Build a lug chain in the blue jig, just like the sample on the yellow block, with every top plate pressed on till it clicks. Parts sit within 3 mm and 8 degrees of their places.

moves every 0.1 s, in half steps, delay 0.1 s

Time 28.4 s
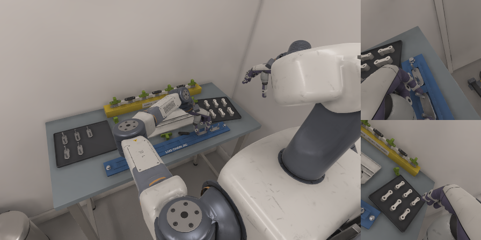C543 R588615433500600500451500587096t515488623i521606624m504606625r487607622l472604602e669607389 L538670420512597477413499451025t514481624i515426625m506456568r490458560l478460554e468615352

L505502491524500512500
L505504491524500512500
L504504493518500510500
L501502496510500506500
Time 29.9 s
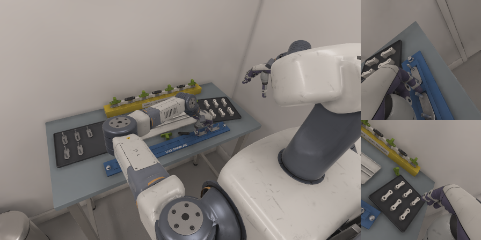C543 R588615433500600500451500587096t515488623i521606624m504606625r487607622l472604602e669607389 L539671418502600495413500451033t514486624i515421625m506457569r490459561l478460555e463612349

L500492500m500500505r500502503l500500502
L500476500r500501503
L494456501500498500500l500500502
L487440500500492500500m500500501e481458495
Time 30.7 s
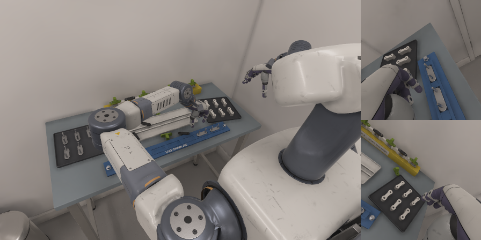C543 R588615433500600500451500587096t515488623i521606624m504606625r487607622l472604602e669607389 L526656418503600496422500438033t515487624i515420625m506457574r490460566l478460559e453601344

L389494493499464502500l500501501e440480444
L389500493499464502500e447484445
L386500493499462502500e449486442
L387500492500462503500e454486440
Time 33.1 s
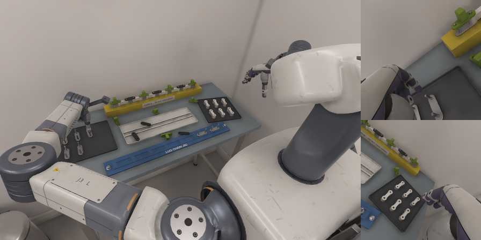C543 R588615433500600500451500587096t515488623i521606624m504606625r487607622l472604602e669607389 L407664410500600499551499414033t515487624i515420625m506457574r490460566l479461559e427598308

hold
hold
L496510505
L492520509
L495530509
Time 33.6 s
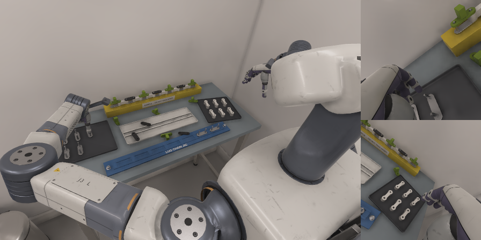C543 R588615433500600500451500587096t515488623i521606624m504606625r487607622l472604602e669607389 L406665410500600499551499414033t515487624i515420625m506457574r490460566l479461559e428599309

L499530504
L500526500
L498520499
L500512500
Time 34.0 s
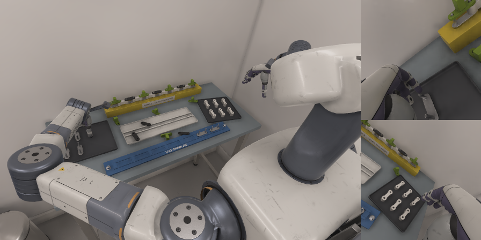C543 R588615433500600500451500587096t515488623i521606624m504606625r487607622l472604602e669607389 L406671411500600499551499414033t515487624i515420625m506457574r490460566l479461559e429602310

hold
hold
hold
Lt500495500i500505500
hold
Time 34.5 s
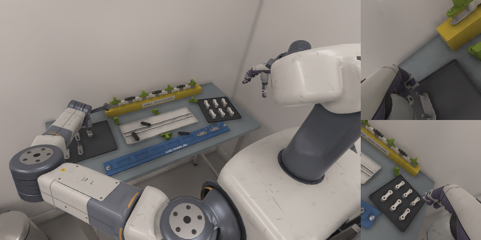C543 R588615433500600500451500587096t515488623i521606624m504606625r487607622l472604602e669607389 L406672411500600499551499414033t515487624i515420625m506457574r490460566l479461559e429602310

Lt500495500i500505500
Lt500496500i500505500
Lt500500499i500500501
Lt500497500i500504500m500500499r500500499
Lt500496499m500500497r500500497l500500498
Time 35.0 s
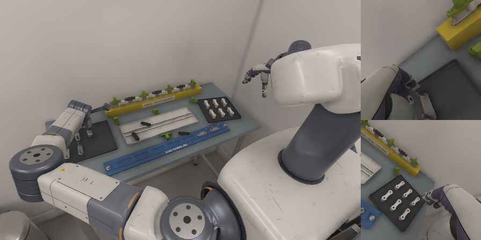C543 R588615433500600500451500587096t515488623i521606624m504606625r487607622l472604602e669607389 L406672411500600499551499414027t515482624i515424626m506457574r490460566l479461559e429602310

Lt500494500i501507499
Lt500494499m500500497r500500497l500500497
Lm500500497r500500497
Lm500500497l501499498
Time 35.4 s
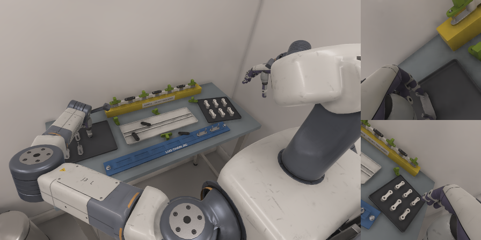C543 R588615433500600500451500587096t515488623i521606624m504606625r487607622l472604602e669607389 L406672411500600499551499414025t515481624i515426626m506457570r490460562l479461556e429602310

Lm500500497r500499498l500499498
L500492500
L503478500
L514466502501504498500
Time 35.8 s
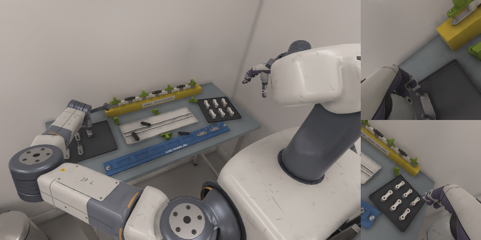C543 R588615433500600500451500587096t515488623i521606624m504606625r487607622l472604602e669607389 L406670411500600499551499414025t515481624i515426626m506457567r490459560l478460555e428602310

L534460500500510497500
L561466499498520496500e494478485
L587478499498528496500e495482491
L602490499498536493500e497490495
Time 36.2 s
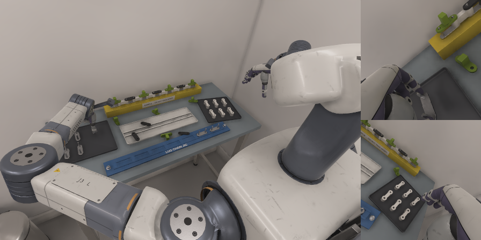C543 R588615433500600500451500587096t515488623i521606624m504606625r487607622l472604602e669607389 L418664411502600499539498408025t515481624i515426626m506457567r490459560l478460555e427598308

Re501498498 L609496500498540490500
L609498500498544490500
L612500500498548490500
L609500500498548490500
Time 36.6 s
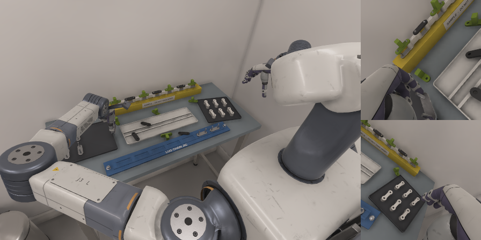C543 R588615433500600500451500587096t515488623i521606624m504606625r487607622l472604602e669607389 L440663410507600496510495401025t515481624i515426626m506457567r490459560l478460555e427598308

L612500503498550490500
L612500503496550489500
L612500500496552489500
L612500500498552490500
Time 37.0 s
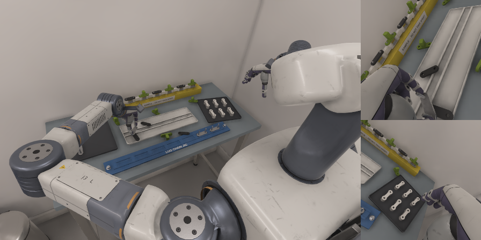C543 R588615433500600500451500587096t515488623i521606624m504606625r487607622l472604602e669607389 L464663411511599490474493404025t515481624i515426626m506457567r490459560l478460555e430602314

L609500500498550490500t501495500i500506499e524514546
L609500500498548490500
L611498501498548490500
L614498501496548489500
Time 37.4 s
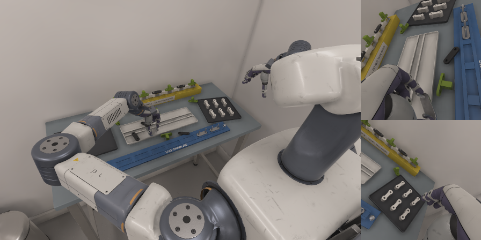C543 R588615433500600500451500587096t515488623i521606624m504606625r487607622l472604602e669608389 L487663410513598484441495419025t515482625i515426626m506457567r490459560l478460555e436605324

L611500501496544492500
L608502502496542492500e551514561
L602502499498538493500
L591506500498532493500
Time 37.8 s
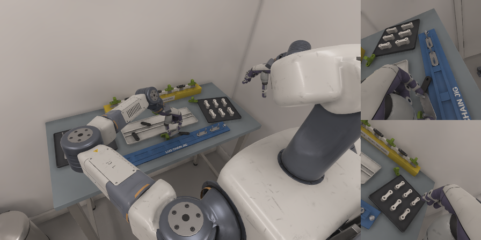C543 R588615433500600500451500587096t515488623i521606624m504606625r487607622l472604602e669608389 L509663410513597478419497441025t515482625i515426625m506457567r490459560l478460555e446609336

L575512500499524494500
L552520500498516496500
L530526499500508497500
L513522500
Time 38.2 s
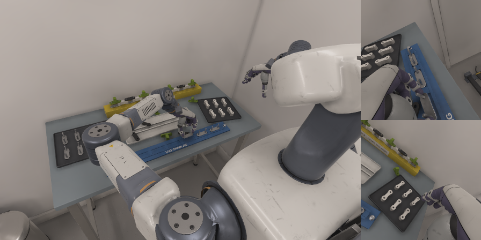C543 R588615433500600500451500587096t515488623i521606624m504606625r487607622l472604602e669608389 L521667410513596476412499452025t515482625i515426625m506457567r490459560l478460555e453613342

hold
hold
hold
L500506500497500500500
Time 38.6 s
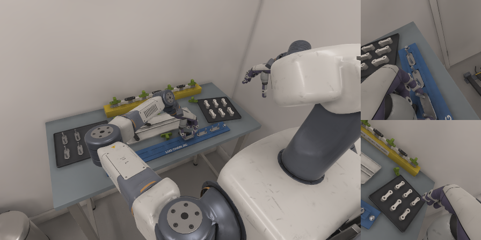C543 R588615433500600500451500587096t515488623i521606624m504606625r487607622l472604602e669607389 L521668410513596476412500452025t515482625i515426625m506457567r490459560l478460555e454614342

L500510500494502501500
L499510502
L497504503
L497500503502500501500
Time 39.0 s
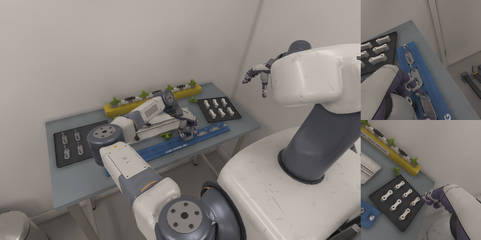C543 R588615433500600500451500587096t515488623i521606624m504606625r487607622l472604602e669607389 L521670410513596473412498453025t515482625i515426625m506457567r490459560l478460555e455615343

L499500502505500504500
L501502498510500506500
L504502495515500507500e487486494
L504502493519500511500
